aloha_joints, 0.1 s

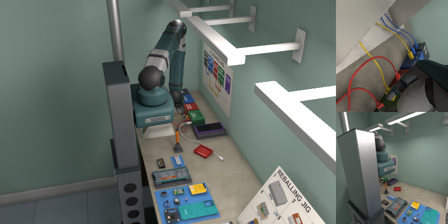R joints -54 61 130 -49 -43, 305 314 60, 41 -13 -90, 5 99 -12, 7, tips 15 31 124, 15 62 125, 7 44 74. Torso joints 810. Base. Camera -165 -1259 1095, 19 83 -52, 97 -24 -3
[-0.938, 1.073, 2.267, -0.858, -0.748, 0.07, 0.015, 0.031, 0.124, 0.015, 0.062, 0.125, 0.007, 0.044, 0.074, 0.810, 0.000, 0.000, 0.000]

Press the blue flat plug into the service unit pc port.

[-0.940, 1.073, 2.268, -0.859, -0.746, 0.07, 0.015, 0.031, 0.124, 0.015, 0.063, 0.125, 0.006, 0.043, 0.074, 0.810, 0.000, 0.000, 0.000]
